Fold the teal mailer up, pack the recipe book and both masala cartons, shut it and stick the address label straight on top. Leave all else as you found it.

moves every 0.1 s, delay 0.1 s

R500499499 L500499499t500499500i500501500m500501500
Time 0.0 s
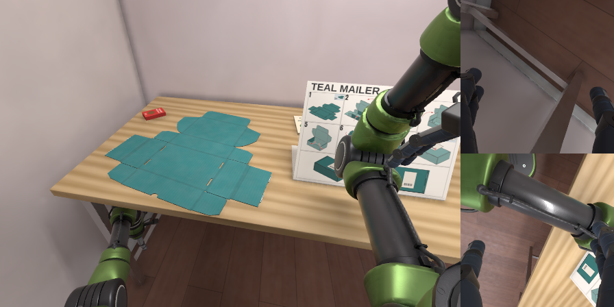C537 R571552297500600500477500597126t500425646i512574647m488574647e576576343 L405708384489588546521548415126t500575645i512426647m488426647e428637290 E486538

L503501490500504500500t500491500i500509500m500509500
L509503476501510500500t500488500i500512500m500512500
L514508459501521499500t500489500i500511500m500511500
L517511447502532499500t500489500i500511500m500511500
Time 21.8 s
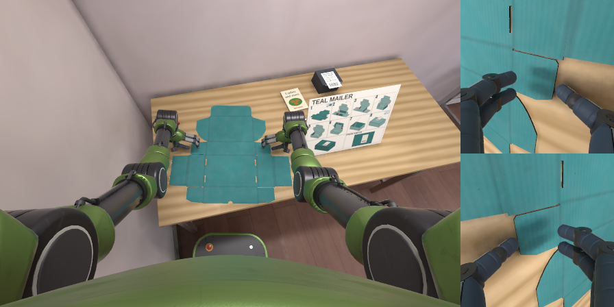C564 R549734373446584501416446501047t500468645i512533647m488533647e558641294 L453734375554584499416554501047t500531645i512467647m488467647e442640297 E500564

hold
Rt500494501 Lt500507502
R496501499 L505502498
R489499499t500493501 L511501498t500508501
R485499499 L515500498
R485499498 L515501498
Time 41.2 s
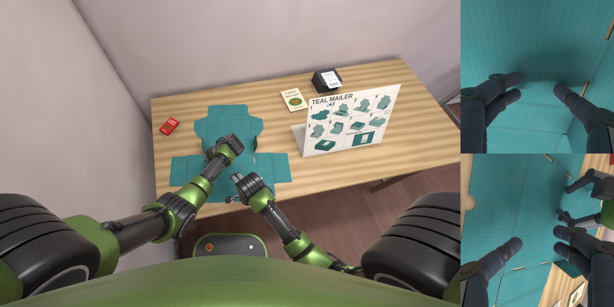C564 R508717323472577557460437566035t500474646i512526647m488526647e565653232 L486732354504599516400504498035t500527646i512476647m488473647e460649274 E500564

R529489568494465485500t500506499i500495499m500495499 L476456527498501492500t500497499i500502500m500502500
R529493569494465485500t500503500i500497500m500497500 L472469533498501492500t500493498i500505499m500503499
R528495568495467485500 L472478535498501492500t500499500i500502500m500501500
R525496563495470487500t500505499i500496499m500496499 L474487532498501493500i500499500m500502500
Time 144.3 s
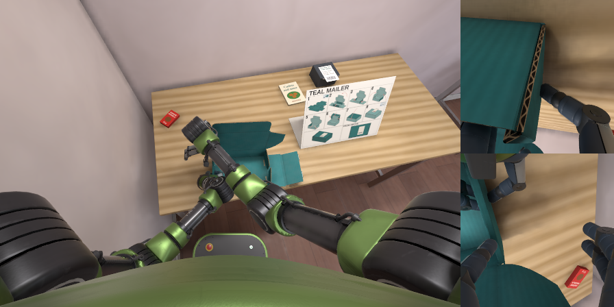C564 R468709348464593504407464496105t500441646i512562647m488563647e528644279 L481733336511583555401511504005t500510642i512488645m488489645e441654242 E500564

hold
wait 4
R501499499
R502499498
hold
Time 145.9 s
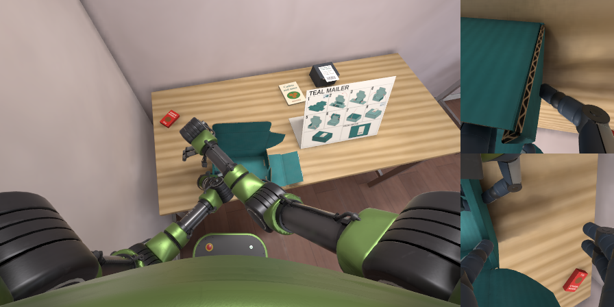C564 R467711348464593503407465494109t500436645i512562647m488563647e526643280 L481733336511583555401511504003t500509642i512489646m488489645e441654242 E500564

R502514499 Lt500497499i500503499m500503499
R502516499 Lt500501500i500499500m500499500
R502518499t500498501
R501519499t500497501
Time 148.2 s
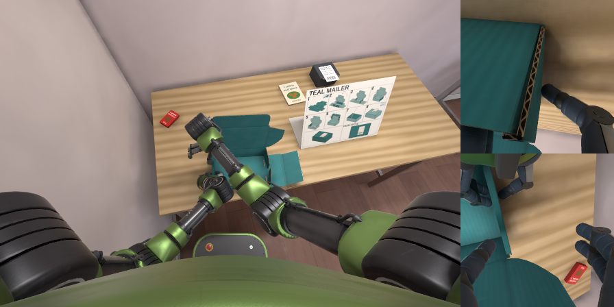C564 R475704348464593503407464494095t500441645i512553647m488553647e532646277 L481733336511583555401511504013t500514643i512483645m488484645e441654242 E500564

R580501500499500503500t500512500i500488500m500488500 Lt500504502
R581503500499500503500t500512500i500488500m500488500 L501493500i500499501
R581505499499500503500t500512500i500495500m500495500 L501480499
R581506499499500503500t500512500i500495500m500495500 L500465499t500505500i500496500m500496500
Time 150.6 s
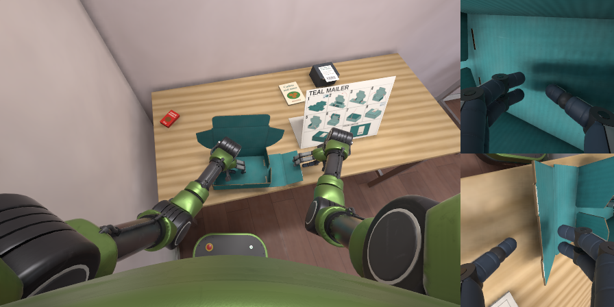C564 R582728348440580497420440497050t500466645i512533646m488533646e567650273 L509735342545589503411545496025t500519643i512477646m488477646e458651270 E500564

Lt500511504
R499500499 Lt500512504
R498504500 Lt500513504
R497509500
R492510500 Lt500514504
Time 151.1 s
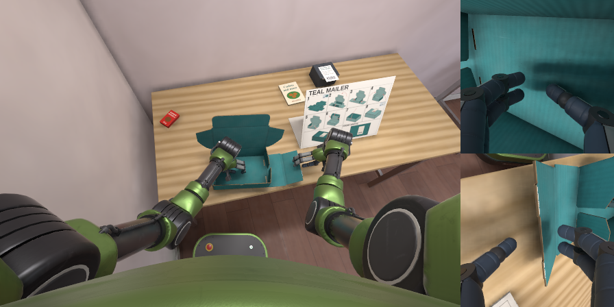C564 R582728348440580497420440497050t500466645i512533646m488533646e567650273 L509735342545589503411545496025t500519644i512477646m488477646e458651271 E500564

R488507499 Lt500515505
R483503498 Lt500516505
R481499499 Lt500516505
R480493499 Lt500517504
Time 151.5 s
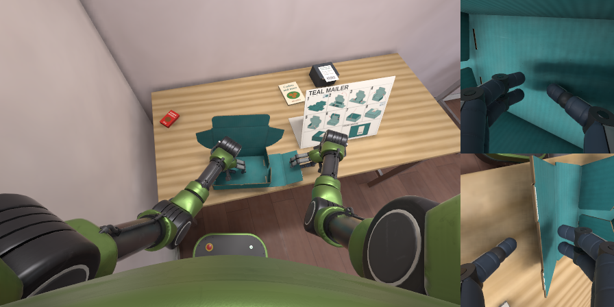C564 R578731348440580497420440497050t500466645i512533646m488533646e566650273 L509735342545589503411545496026t500520645i512477646m488477646e458650271 E500564

R478485499 Lt500517504
R475476498500500502500 Lt500518504
R471469499500500504500
R467464498500500507500 Lt500519503
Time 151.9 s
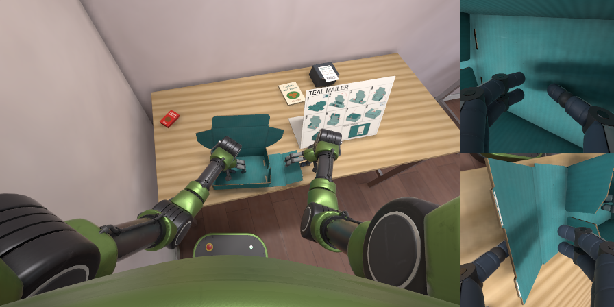C564 R572728347440580497420440497050t500466645i512533646m488533646e563651269 L509735342545589503411545496027t500521645i512477646m488477646e458650271 E500564

R464461499499500508500 Lt500520503
R462462498499500509500
R462465499499500510500 Lt500520503
R463471498499500509500 Lt500520503
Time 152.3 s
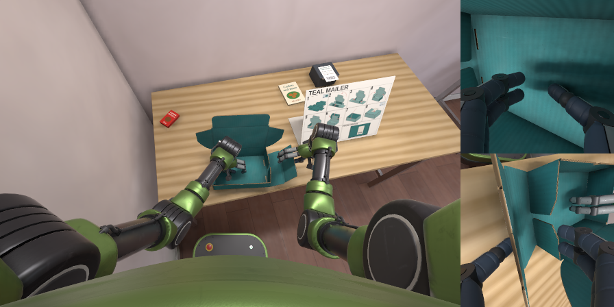C564 R560714347434575497425434497050t500465645i512533646m488533646e560653265 L509734343545589503411545496028t500522645i512477646m488477646e458650271 E500564

R465476498500500508500 Lt500520503
R474483499t500502500 Lt500521503
R487491500
R515501501500500498500 Lt500521504
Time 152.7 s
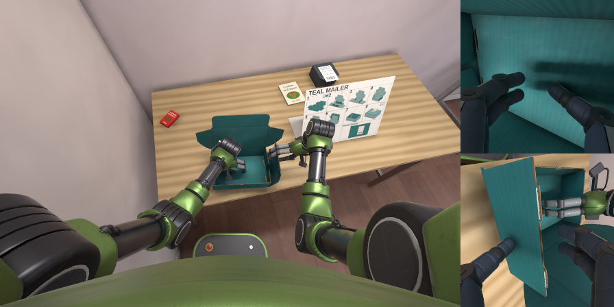C564 R548706346428569497431428497051t500465645i512533646m488533646e558653263 L509734343545589503411545496028t500523645i512477646m488477646e458650271 E500564

R539510503500500495500t500499500i500503500m500503500 Lt500521504
R551512505500500494500t500499500 Lt500522504
R550511506500500494500t500498501
R551509506500500493500
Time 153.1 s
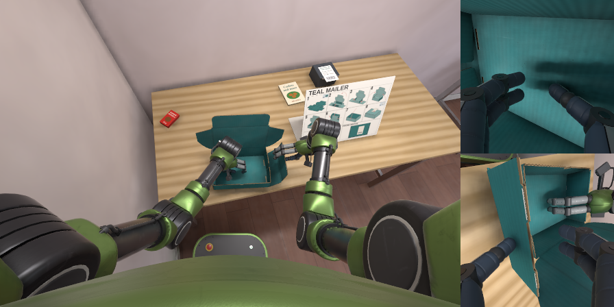C564 R557707347430572497428430497053t500465645i512534646m488535646e560653265 L509734343545589503411545496029t500523645i512477646m488477646e458650271 E500564

R554510505500500492500t500499500 Lt500522503
R557512502500500492500
R556513498500500492500
R544514491500500492500 Lt500523503
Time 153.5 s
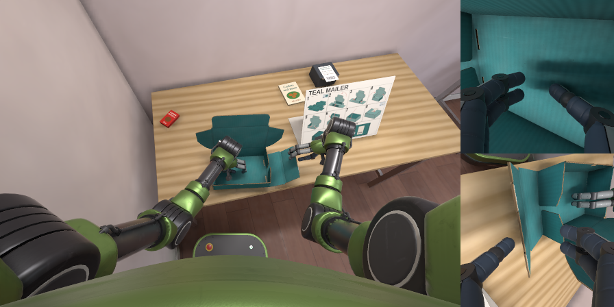C564 R575711349436577498423436497055t500463646i512535646m488536646e564651270 L509734343545589503411545496029t500523645i512477646m488477646e458650271 E500564

R530513486500500491500
R515510487500500493500
hold
hold
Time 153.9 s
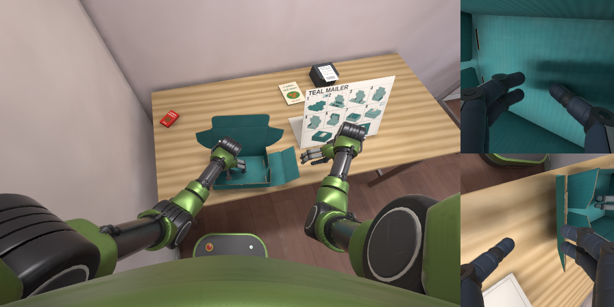C564 R587715345443582497418443497055t500463645i512535646m488536646e566651269 L509734343545589503411545496029t500523645i512477646m488477646e458650271 E500564

R499500500500500499500 Lt500523503
hold
R499500500
R498509500500499497500
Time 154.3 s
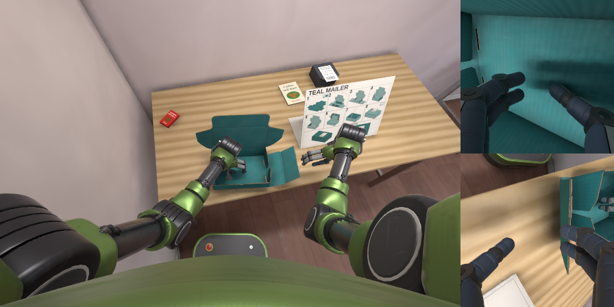C564 R588716344444583498417444497055t500463645i512535646m488536646e566651269 L509734343545589503411545496029t500523645i512477646m488477646e458650271 E500564

R495525500501499492500 Lt500524503
R486528500501500491500
R473513499500500495500
R462495499500500500500
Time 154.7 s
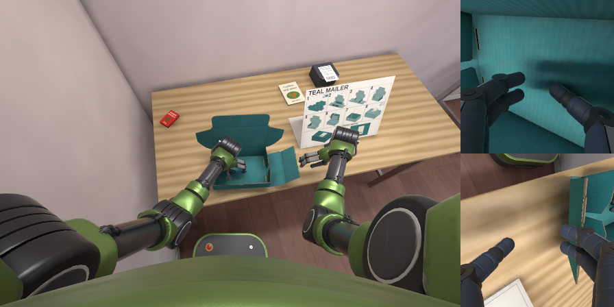C564 R587722344449586498414449496055t500463645i512535646m488536646e564652267 L509734343545589503411545496029t500524645i512477646m488477646e458650271 E500564

R455485498500500505500
R450483498500500508500
R445482497499500510500
R441486497499500511500
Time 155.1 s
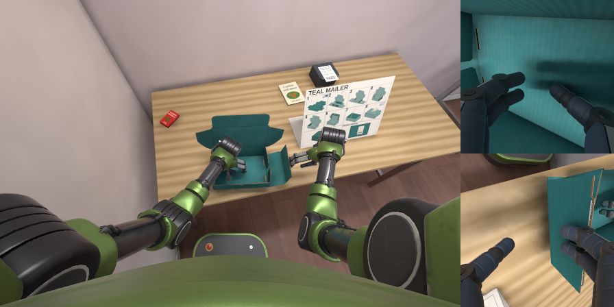C564 R573719344447585498415447496055t500463645i512536646m488536646e560653263 L509734343545589503411545496030t500524645i512477646m488477646e458650271 E500564

R440493497499500511500i500500501 Lt500524503
R442501497
R448507498500500501500
R457512498501500494500t500501500i500499500m500499500
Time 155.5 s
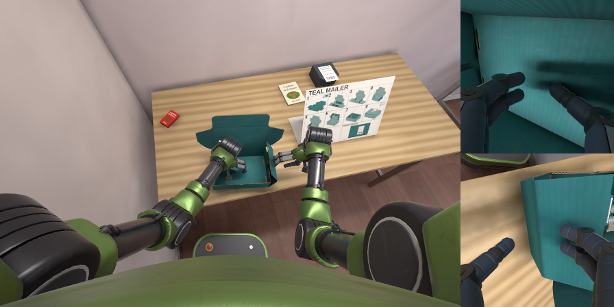C564 R556715343439579497421439496055t500463645i512535646m488536646e557654260 L509734343545589503411545496030t500524645i512477646m488477646e458650271 E500564

R467516497503500488500
R476518497506501483500t500502500i500499500 Lt500525503
R484519496508501478500t500506499i500497500m500496500
R491519495510502476500t500509498i500494499m500493499
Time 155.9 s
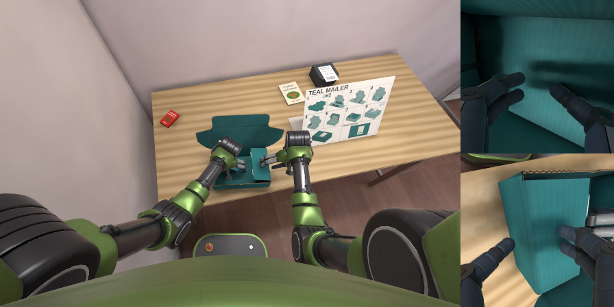C564 R542720342447584499416447495053t500464646i512534646m488535646e555654256 L509734343545589503411545496030t500524645i512477646m488477646e458650271 E500564

R496517495512502477500t500505499i500496500m500496500
R500515495513502481500i500498500
R502512495513502486500t500503500i500496500m500497500
R503510496513502490500m500496500
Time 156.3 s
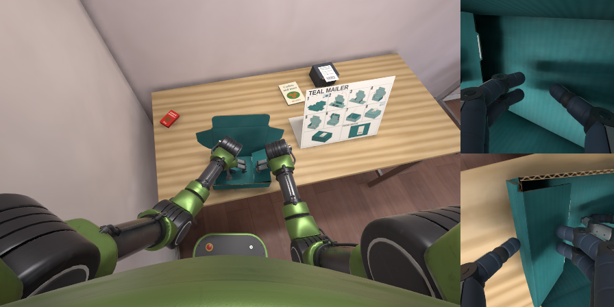C564 R540726340470595511405470492043t500470644i512531646m488530646e555654249 L509734343546589503411546496030t500524645i512477646m488477646e458650271 E500564

R504509496513501493500
R504507497513501494500t500503500i500496500m500497500
R504506497512501495500t500503500i500496500m500497500
R504505498512501497500t500503500i500495500
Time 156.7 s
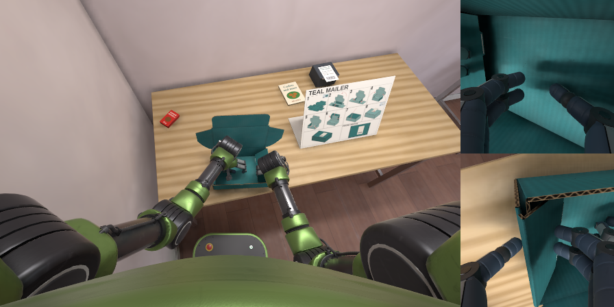C564 R541728339479594526402481490037t500473644i512528646m488527646e556654242 L509734343546589503411546496030t500524645i512477646m488477646e458650271 E500564

R505504498512501498500t500503500m500497500
R505504498512501499500t500503500i500495500m500497500
R504504499512500500500t500504499i500494499m500496499 Lt500526502
R504504499512500500500t500504499i500493499m500496499
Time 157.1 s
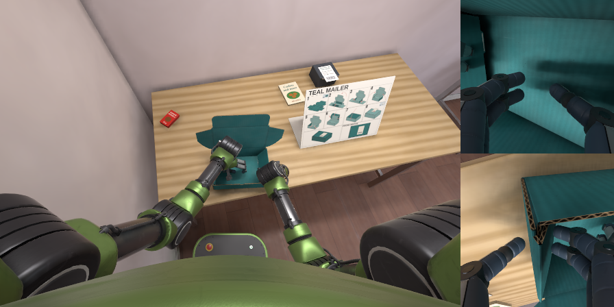C564 R543730339483590539402486489031t500477644i512527646m488524646e558654236 L509734343546589503411546496030t500524645i512477646m488477646e458650271 E500564

R505505499512500500500t500505499i500492499m500495499
R504506500510500500500t500504499i500491499m500495499
R503508502507501499500t500504499i500490498m500494499 Lt500525503
R502509504503501498500t500504499i500490498m500493498
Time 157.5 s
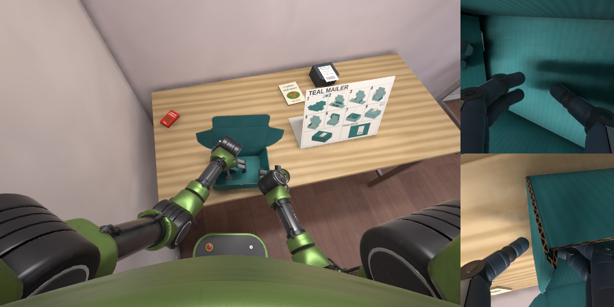C564 R544730339482584551402487487025t500482643i512526646m488523646e560653231 L510734343546589503411546496030t500524645i512477646m488477646e458650272 E500564

R502510505501502497500i500490498
R501508505
R501506504m500495499
hold
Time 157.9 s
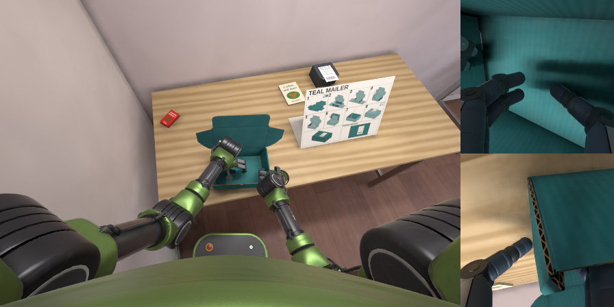C564 R544732340484583554401489488018t500486642i512522645m488520645e560653232 L510734343546589503411546496030t500524645i512477646m488477646e459650272 E500564

hold
hold
hold
hold
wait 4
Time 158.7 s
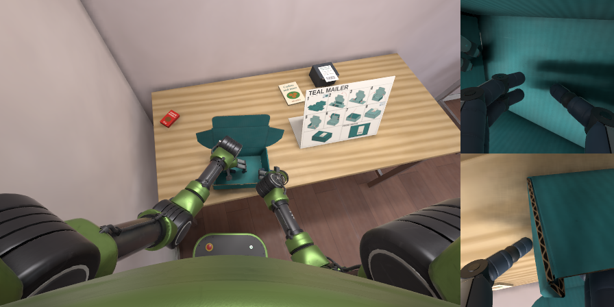C564 R544733340485583554401489489018t500486642i512522645m488520645e560653232 L510734343546589503411546496030t500524645i512477646m488477646e459650272 E500564

hold
Lt500524503
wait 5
Ri500494499
L497502498t500533501i500492500m500492500
L497485499t500543498i500484500m500484500
L503467500t500554493i500476500m500476500
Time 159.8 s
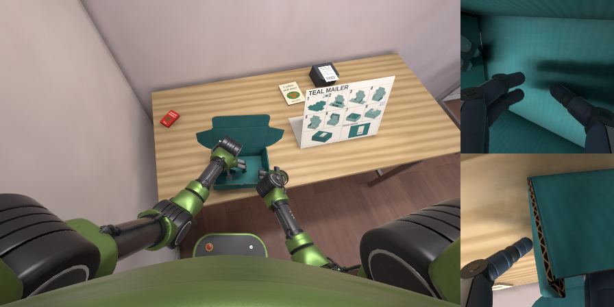C564 R544733340485583554401489489017t500486642i512522645m488519645e560653232 L510734343546589503411546496032t500525646i512476647m488476646e458650272 E500564

L515452502500501501500t500554487i500473500m500473500
Rt500503500i500493499m500495500 L533445507501501502500t500527493i500473500m500473500
R501500500500500499500 L548449510502500503500t500496503
Rt500504499 L560459512502500504500t500483507
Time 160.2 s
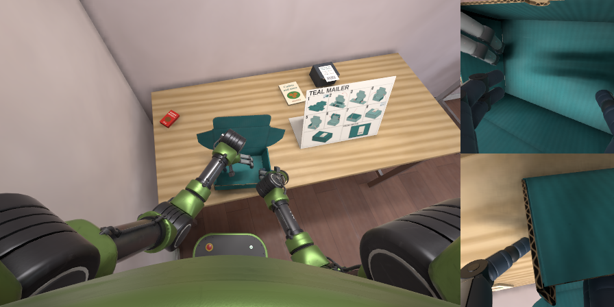C564 R544733339485583553401489489015t500485642i512519645m488517645e560653231 L514721343545589503411545496118t500583638i512447647m488447647e459650269 E500564

Rt500505499i500494499m500496499 L567467514502500504500t500482506
Rm500495499 L570472515502500504500t500490503
Rt500505499i500494499 L571475515502500504500
Ri500493499m500495499 L567480514502500504500
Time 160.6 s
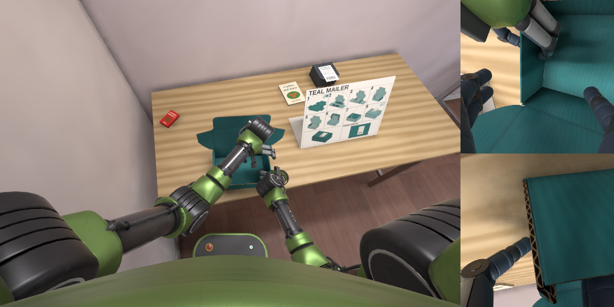C564 R544733340485583553401490489013t500487643i512518646m488516645e560653231 L535709348540591505409541497111t500566645i512438647m488438647e472644280 E500564

Rt500505499m500495499 L559488512
Rt500506498i500493498 L544495508501500502500
Rm500494499 L525499504
Ri500493498m500494498
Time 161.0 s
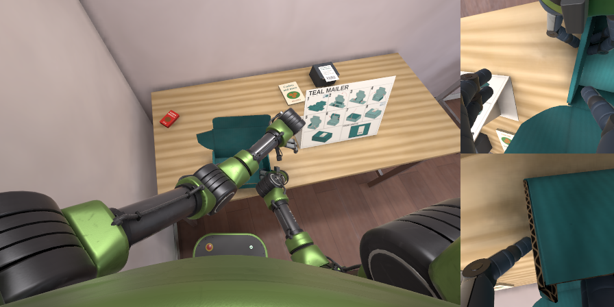C564 R544733339485583553401490489012t500487643i512517646m488516646e560653231 L555704352537593506407537498109t500564645i512438647m488438647e489631290 E500564

hold
hold
hold
hold
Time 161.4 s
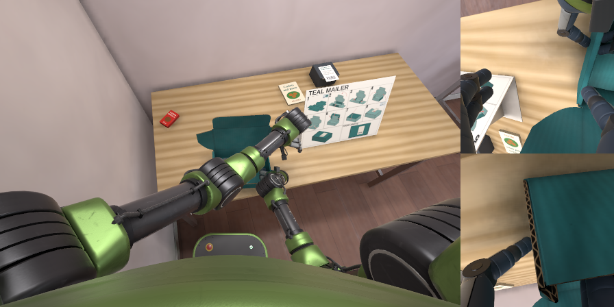C564 R544733339485583553401490489011t500487643i512516646m488515645e560653231 L558704353536593507407536498109t500564645i512438647m488438647e492628291 E500564

hold
L498499498
hold
hold
hold
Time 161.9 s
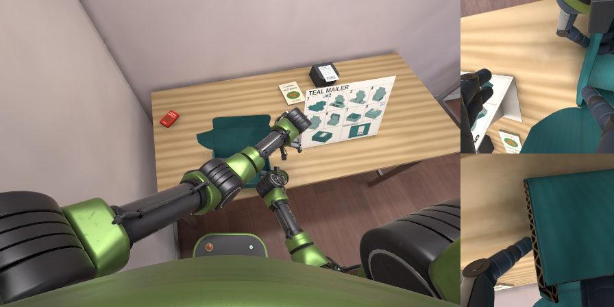C564 R544733339485583553401490489011t500487643i512516646m488515645e560653231 L557704352536593507407536498109t500564645i512438647m488438647e492629291 E500564

L499503500500499500500
Rt500513494i500487496m500488496 L500508502
Rt500523488i500479492m500480492 L500511502
Rt500525485i500478490m500479490 L500511501500499500500
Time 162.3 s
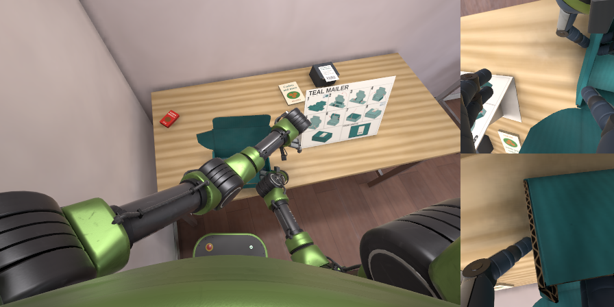C564 R544733339485583553401490489010t500488643i512516646m488515645e560653231 L558705353536593507407536497109t500564645i512438647m488438647e492628291 E500564

Rt500524486i500479490m500479490 L499509500
R499499499t500522487i500480491 L499507499
Rt500521488 L499505498
hold
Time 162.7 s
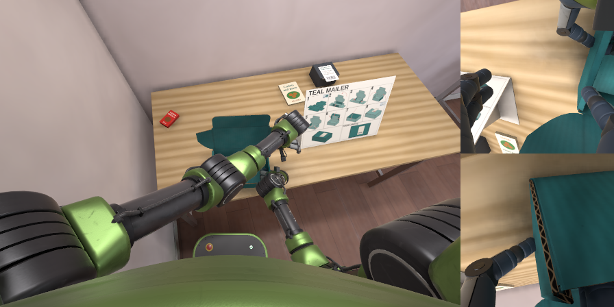C564 R544734339485583553401490489002t500492641i512512645m488512645e559653231 L558708353536593507407536497109t500564645i512438647m488438647e493626293 E500564

L499500499
hold
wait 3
R498499499
hold
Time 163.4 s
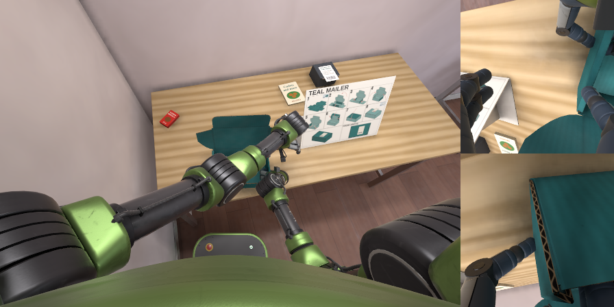C564 R544734339485583553401490489002t500492641i512512645m488512645e560653231 L558709353536593507407536497109t500564645i512438647m488438647e494626293 E500564

hold
hold
Rt500519490i500482491m500481491 L498502498500501500500
Rt500517491i500483492m500483492 L497504498500502500500
Rt500515493i500485493m500484493 L497507498
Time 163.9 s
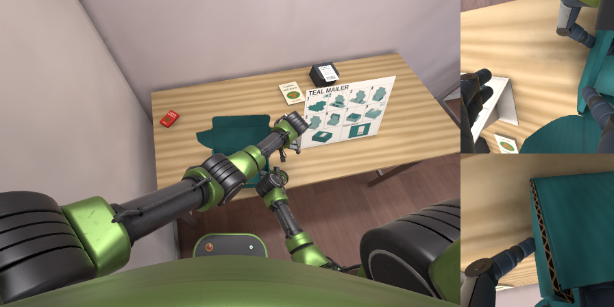C564 R544734339485583553401490489002t500492641i512512645m488512645e560653231 L558709353536593507407536497109t500564645i512438647m488438647e494626293 E500564

Ri500486494m500485494 L497508498
Rt500514493i500487494m500486494 L498509498
Rt500511495i500490496m500489496 L498511498
R499499500t500504499i500497499m500496499 L498514499
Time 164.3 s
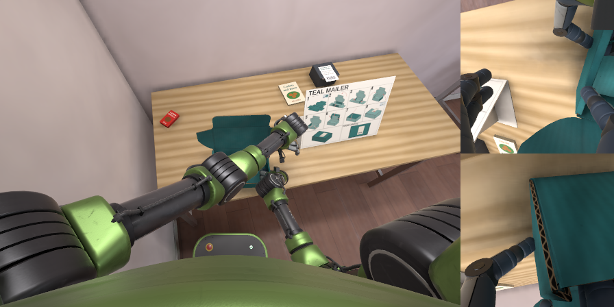C564 R544734340486583553401490489003t500491642i512512645m488511645e560653232 L557711353535593507406535498108t500563645i512438647m488438647e494625294 E500564

Rt500500499i500501500m500500499 L497517498
Rt500500499i500499500m500500499 L497519498
Rt500501499i500499499m500499499 L497519498t500502501
L498519498500501496500t500503501
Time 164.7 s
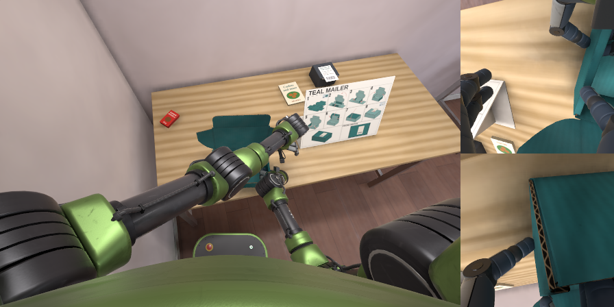C564 R544734340486583554401490489007t500489642i512513646m488513645e560653233 L557713354533594507406533498107t500562645i512438647m488438647e497622297 E500564

L498519499
Rt500503500 L498519499t500505500
Rt500504499i500498500m500498500 L498519499
Lt500506500
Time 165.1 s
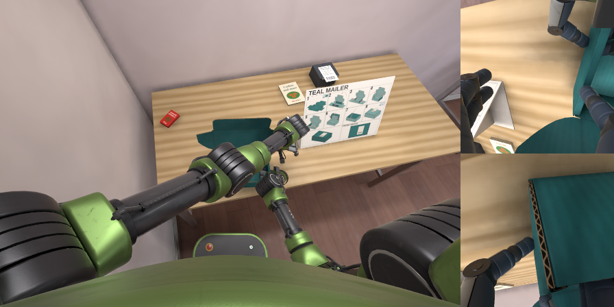C564 R544734340486583554401490489007t500489643i512513645m488513645e560653233 L557713354531595507405531498107t500562646i512438647m488438647e499619298 E500564

Rt500504498
Rt500504498m500497499 Lt500506500
Rt500505498i500497499
Lt500507499
Rt500505498
Rt500496499i500506499m500505499 L497510499t500503499i500508500m500508500
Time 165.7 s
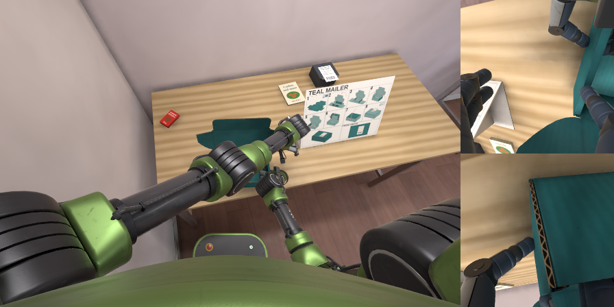C564 R544734340485583554401490489006t500490642i512513646m488513645e560653233 L557713354531595507405531498108t500562646i512438647m488438647e500618298 E500564

Rt500491501i500509500m500508500 L496494499i500511500m500511500
Rt500487502i500511500m500511500 L490479499t500502500i500511500m500511500
Rt500489503i500507501m500508501 L477464497500502495500t500501500i500504500m500504500
R498493498m500504501 L461459495500503498500t500491501i500502500m500502500
